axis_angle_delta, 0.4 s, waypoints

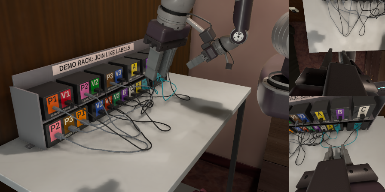R 471 -233 172, 78 13 -61, 17 -99 0, 27. L 349 292 294, 29 -7 -95, -21 -98 1, 30. Base. Camera 42 853 490, 48 -79 -38, -85 -52 1

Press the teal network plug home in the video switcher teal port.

right position: 11.2 1.3 -10.8; rotation: -0.01 -0.53 -0.85 3.7
left position: 0.0 0.0 0.0
base: 0.0 0.0 0.0
